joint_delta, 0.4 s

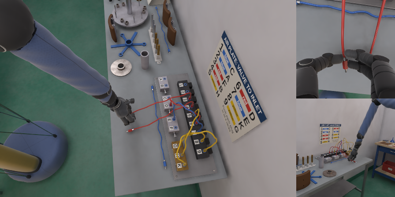R joints 23 107 -99 100 -7 -12 -114, 154 -962 42, 10 -31 -95, -94 -34 0, 5, tips 0 -17 159, 15 6 160, -15 15 161. Torso joints 900. Base. Camera -252 -1130 1041, 46 7 -88, 13 -99 -1

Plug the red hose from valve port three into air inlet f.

R499530510535497468515495t500506497i500495497m500494497 B500500500
